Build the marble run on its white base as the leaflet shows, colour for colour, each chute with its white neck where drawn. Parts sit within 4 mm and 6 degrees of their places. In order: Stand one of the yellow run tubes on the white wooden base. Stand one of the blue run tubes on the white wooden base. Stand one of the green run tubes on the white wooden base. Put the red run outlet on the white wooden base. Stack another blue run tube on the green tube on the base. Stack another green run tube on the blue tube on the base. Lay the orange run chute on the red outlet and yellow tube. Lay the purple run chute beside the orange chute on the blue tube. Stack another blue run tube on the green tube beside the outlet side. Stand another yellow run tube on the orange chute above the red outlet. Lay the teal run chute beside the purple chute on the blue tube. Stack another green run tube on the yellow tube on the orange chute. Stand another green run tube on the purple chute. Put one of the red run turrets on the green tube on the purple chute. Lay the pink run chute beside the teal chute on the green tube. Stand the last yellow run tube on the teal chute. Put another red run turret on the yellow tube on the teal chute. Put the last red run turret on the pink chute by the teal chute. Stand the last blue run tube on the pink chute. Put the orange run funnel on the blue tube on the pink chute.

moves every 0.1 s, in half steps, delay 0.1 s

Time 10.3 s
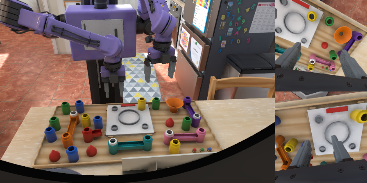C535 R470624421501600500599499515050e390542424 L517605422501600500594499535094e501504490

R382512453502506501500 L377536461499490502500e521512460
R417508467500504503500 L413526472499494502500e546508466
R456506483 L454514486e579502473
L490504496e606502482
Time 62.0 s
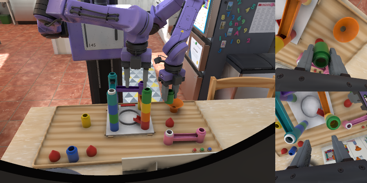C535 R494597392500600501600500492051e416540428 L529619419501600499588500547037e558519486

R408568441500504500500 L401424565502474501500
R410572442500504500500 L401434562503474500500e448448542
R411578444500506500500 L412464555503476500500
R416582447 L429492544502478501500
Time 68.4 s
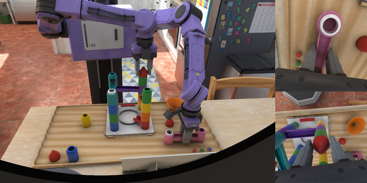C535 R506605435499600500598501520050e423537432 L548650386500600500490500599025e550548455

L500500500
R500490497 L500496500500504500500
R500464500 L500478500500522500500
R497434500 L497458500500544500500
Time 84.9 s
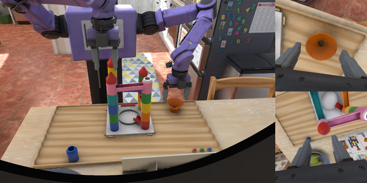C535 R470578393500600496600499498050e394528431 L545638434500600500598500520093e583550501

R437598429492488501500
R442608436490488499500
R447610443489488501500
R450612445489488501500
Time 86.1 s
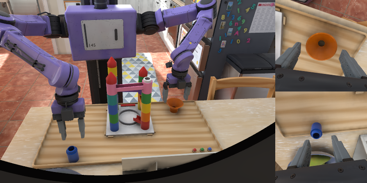C535 R444632364504598480598500518050e377554422 L545638434500600500598500520093e583550501

hold
hold
hold
hold
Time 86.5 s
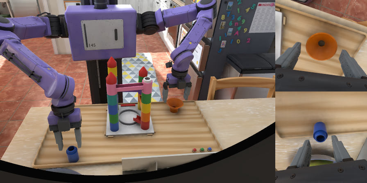C535 R443637362505597478598500520050e376556422 L545638434500600500598500520093e583550501

hold
R500524500
R500548500
R499568502
R498564499
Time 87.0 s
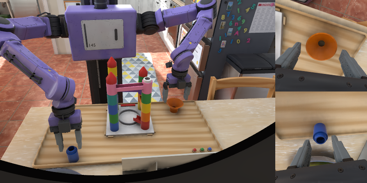C535 R443641362505597478598500520050e377559421 L545638434500600500598500520093e583550501

R498548499
R500528500499500502460
R500510500499500502460
R499502502499500502463
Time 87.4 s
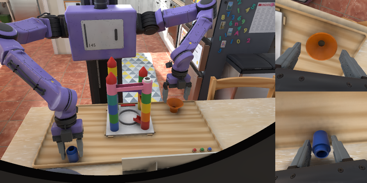C535 R443649362504597478598500520037e378562420 L545638434500600500598500520093e583550501

R499500502
R500494503
R505466504
R512434508
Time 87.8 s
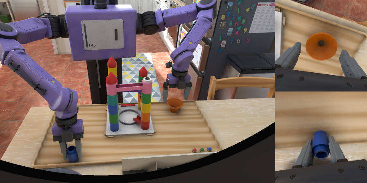C535 R442649362504597478598500520037e378561420 L545638434500600500598500520093e583550501

R528404517
R544392528
R564390540
R574392543
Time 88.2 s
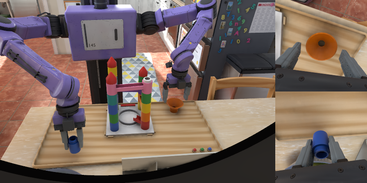C535 R447633365504597477598500520037e379552422 L545638434500600500598500520093e583550501

R580400549
R584402550
R586408551
R589408554501500498500
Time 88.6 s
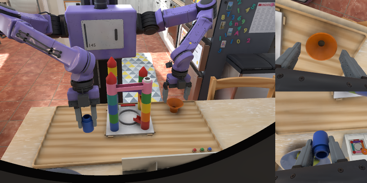C535 R461616373504597477598501520037e387543423 L545638434500600500598500520093e583550501

R590412555
R592414556
R592418556
R593420558
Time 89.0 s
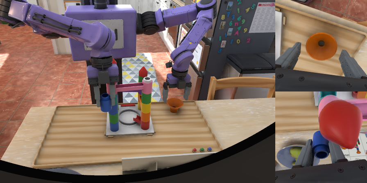C535 R477601382504597478598500520037e399537426 L545638434500600500598500520093e583550501

R596422557
R599426560
R600434561
R599444560
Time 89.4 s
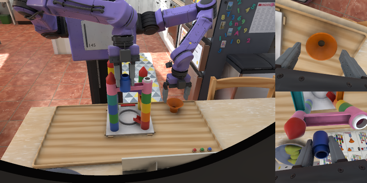C535 R493588392504597478598500520037e413532432 L545638434500600500598500520093e583550501

R584468553
R568492541
R540506524
hold
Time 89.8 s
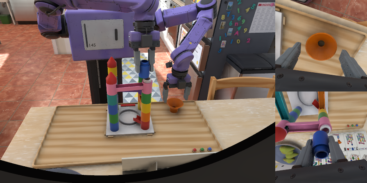C535 R507583401504597478598500520037e425532437 L545638434500600500598500520093e583550501

hold
hold
hold
R500512500 L500522500
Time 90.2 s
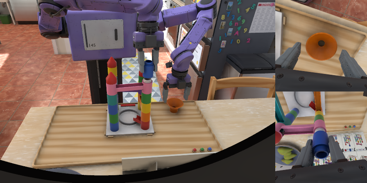C535 R509583401505597478598500520037e426533437 L545638434500600500598500520093e583550501

R500524500 L502542501
R498532499 L502558501
R500530497 L501554498
R500522497 L500540500
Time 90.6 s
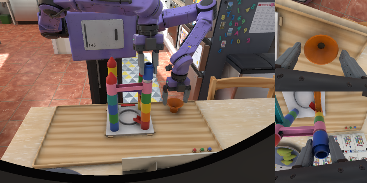C535 R509587401505597478598500520037e425534436 L545644434500600501598500520093e583551498

R500514500502500501513 L500524500497500500460
L500510500497500500460
R500502500 L500504500499500502495
R500498500 L500500500500500500500
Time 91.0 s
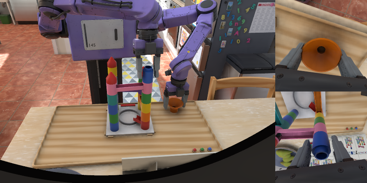C535 R509589401504598478598500520050e426535435 L545648434500600499598500520080e583552497

R500490500 L500494500500500500494e502504504
R500464500 L499468502e502498515
R500432500 L497438500e503490527
R499398502 L494404498e499476531
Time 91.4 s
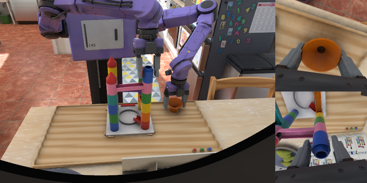C535 R509586401504598479598500520050e426533437 L545646434500600499598500520080e583551499

R490386502500502500500 L490386494e495468524
R453408502503508500500 L483374486e488458514
R413448499506516500500 L477372480e482450503
R378486497508526499500 L471374475e475442492
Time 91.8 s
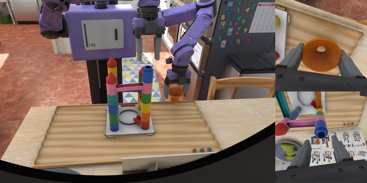C535 R505569402504598479598500518050e422526440 L543627433500600499598501520080e582545503

R365510496510530501500 L464376468e468436482
R362522499511534502500 L459380464e461432474
R365530502511536502540 L456384462e455432469
R365534502513538501540 L453388459e450434467
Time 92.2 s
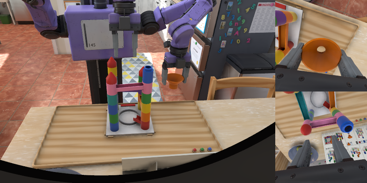C535 R483570401501599484600499500051e401523436 L538606428500600499598500520080e576534500

R367536500513538501530 L449390455e444438461
R367538500514536499500 L443394450e439440457
R367538500514536499500 L438398446e433444452
R370540500513536498500 L434404442e427450447
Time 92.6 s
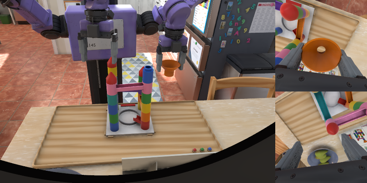C535 R461576401499600491598499479094e380525435 L529587420500600500598500520080e566524493

R377538501511536499500 L431412439500500500500e424458444
R392536501510534498500 L426420435e421466439
R411528502510530498500 L425436434
R445520502 L437468442
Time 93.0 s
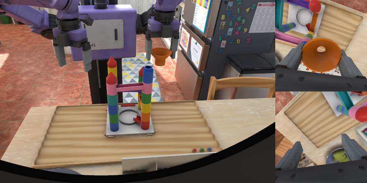C535 R441582402500600497591499459094e363531438 L517572409500600500598500520080e553517483

R473510500 L452498455
R494504500502502501500 L473512473
hold
L500504497
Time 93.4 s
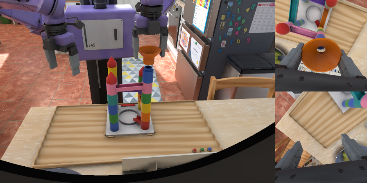C535 R436584402500600500589500454094e360532439 L508571402500600500598500520080e546517477

hold
hold
L500512500502500501500
L502524501
